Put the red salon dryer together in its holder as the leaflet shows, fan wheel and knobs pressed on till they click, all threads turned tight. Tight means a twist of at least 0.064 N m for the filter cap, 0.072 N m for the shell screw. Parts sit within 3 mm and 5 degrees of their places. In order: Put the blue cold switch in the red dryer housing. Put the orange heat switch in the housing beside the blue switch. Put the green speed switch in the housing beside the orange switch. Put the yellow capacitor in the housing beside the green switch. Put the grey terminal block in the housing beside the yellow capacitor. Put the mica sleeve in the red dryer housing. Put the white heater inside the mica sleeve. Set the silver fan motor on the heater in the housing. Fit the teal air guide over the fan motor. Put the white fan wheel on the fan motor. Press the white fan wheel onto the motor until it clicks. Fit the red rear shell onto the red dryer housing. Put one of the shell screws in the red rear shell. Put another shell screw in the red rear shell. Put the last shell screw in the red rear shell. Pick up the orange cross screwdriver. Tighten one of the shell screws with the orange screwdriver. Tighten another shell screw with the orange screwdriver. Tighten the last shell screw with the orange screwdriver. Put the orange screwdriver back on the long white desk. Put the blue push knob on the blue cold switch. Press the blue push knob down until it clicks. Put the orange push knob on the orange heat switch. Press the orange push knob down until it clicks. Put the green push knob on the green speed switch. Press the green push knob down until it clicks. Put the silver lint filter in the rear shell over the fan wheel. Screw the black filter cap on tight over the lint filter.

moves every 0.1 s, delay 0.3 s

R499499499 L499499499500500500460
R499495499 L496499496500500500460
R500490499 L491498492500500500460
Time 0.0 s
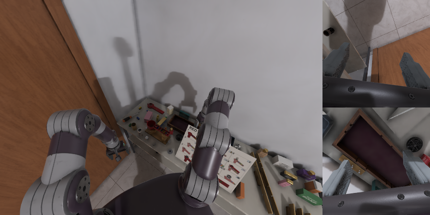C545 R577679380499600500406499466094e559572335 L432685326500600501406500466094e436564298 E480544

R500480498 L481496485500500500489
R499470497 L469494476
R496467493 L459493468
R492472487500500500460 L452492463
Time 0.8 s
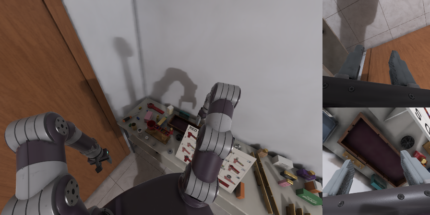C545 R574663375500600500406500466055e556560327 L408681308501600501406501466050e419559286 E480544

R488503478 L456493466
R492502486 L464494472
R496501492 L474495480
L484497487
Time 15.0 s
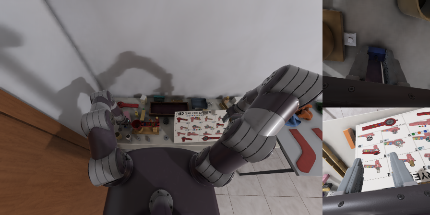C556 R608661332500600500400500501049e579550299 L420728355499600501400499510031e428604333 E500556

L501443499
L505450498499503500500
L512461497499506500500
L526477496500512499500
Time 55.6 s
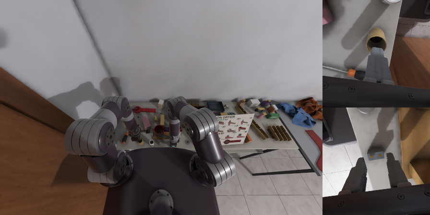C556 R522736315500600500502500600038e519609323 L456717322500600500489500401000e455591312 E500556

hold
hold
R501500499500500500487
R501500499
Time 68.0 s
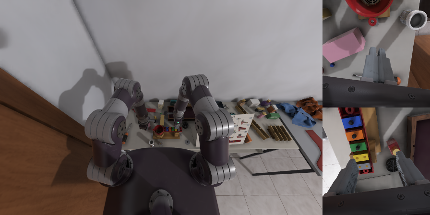C556 R523704343500600501496499600070e528579327 L464707339501600500473501404004e461582326 E500556

R447508465500497501500 L445504497
R450508466500497500500 L455503498
R453508469500497500500 L464502499
R462509473500497501500 L476500500
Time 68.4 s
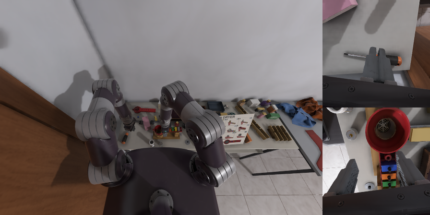C556 R500708329500600501490499600070e508582318 L438710338500600500473500404004e440584328 E500556

R472511479 L486500500
R484511488500499501500
R493509494500499501500
R498505497 L501499500
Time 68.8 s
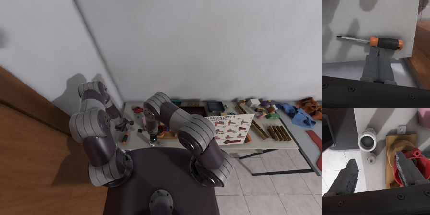C556 R484712318501600501486499599070e496587308 L427710338500600500473500404004e431585326 E500556

hold
L500499499
hold
hold
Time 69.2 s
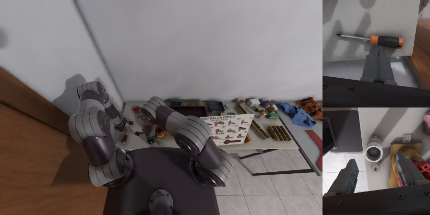C556 R481714317500600501486499599070e493589307 L426710338500600500473500404004e430585326 E500556

hold
R502500500 L502499499
R503500500 L503499500
hold
hold
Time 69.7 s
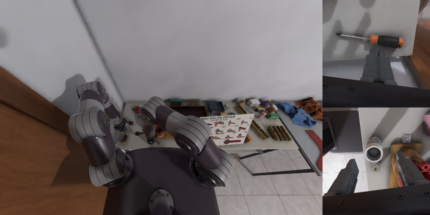C556 R482715317500600501486499599070e493589307 L426711338500600500473500404004e430585326 E500556

hold
R499504496500500500477
R498510494
R499515495
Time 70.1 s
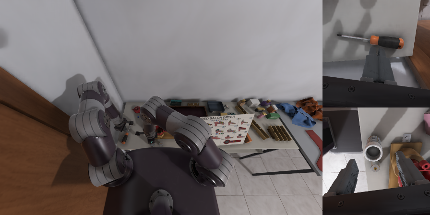C556 R482715317500600501486499599070e494589307 L426711338500600500473500404004e430585326 E500556

R500516498
R501513499
R501508499
R501503499
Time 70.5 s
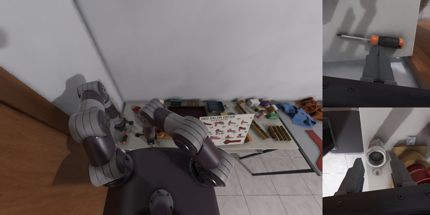C556 R481721315501600500486500599047e492595307 L426711339500600500473500404004e430585326 E500556

hold
hold
R501499499500500500488
hold
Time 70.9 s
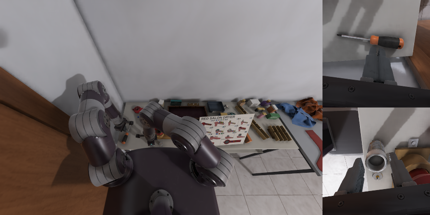C556 R481723315500600501486499599047e492597307 L426711338500600500473500404004e430585326 E500556

hold
hold
hold
hold
R501493499
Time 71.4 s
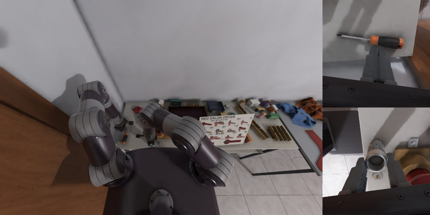C556 R481723315500600500486500599038e491597307 L426711338500600500473500404004e430585326 E500556

R501484499
R500470499
R500458499
R501450499
R502448501
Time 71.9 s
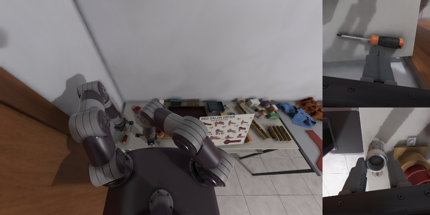C556 R481716315500600501486499599038e493590306 L426711338500600500473500404004e430585326 E500556

R507456509500499500500
R513467518500498500500
R520481530500496499500
R525492539500495499500
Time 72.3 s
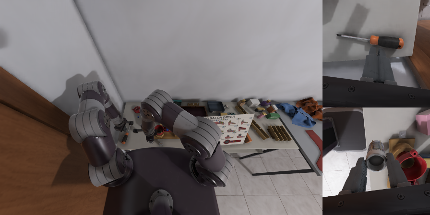C556 R482695317500600501485499599038e500572303 L426711339500600500473500404004e430585327 E500556

R524497539500495500500 L501499499
R521498532501496500500
R515499520501497499500
R509499512501498499500
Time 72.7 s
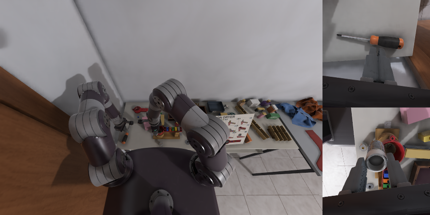C556 R492690334499600500478499597038e509569310 L426711338500600500473500404004e430585326 E500556

R504499506
R502499501
hold
hold
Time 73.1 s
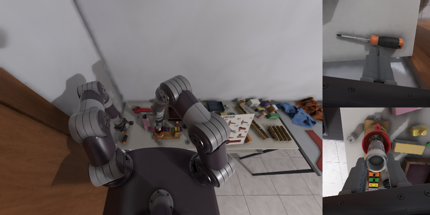C556 R495690339500600501475499597038e512569314 L426710338500600500473500404004e430585326 E500556

R502505499
R502512499
R501518499
R501522499
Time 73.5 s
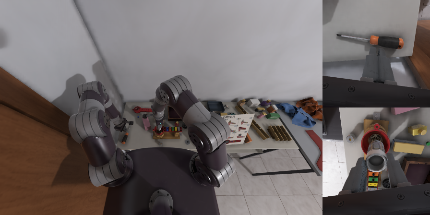C556 R495691339500600501475499597038e512570314 L426710338500600500473500404004e430585326 E500556

R501524499
R501524499
R501523499
R501523499500500501500
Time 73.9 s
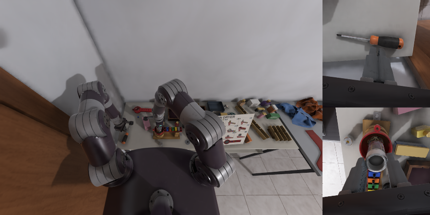C556 R495701339500600501475499597038e510578318 L426710338500600500473500404004e430585326 E500556

R501523498
R501522499
R501518499
R501513499
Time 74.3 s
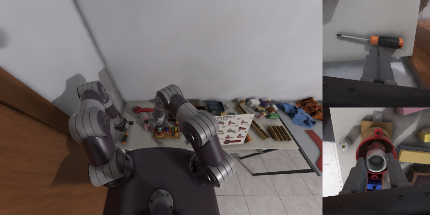C556 R495712339500600501475499597038e508588321 L426710338500600500473500404004e430585326 E500556

R501508499
R501505499
R501502499
hold
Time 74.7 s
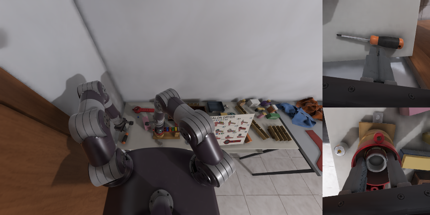C556 R496718339500600501475499597038e507594322 L426710338500600500473500404004e430585326 E500556

hold
hold
R501499499500500500504
hold
hold
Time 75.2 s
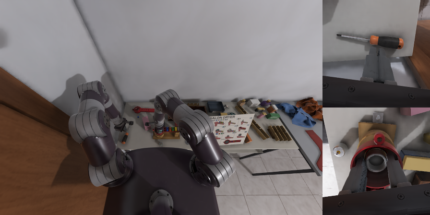C556 R496719339500600501475499597038e507595322 L426710338500600500473500404004e430585326 E500556

R501495499
R501490499
R501484499
R501480499 L502499499500500500540
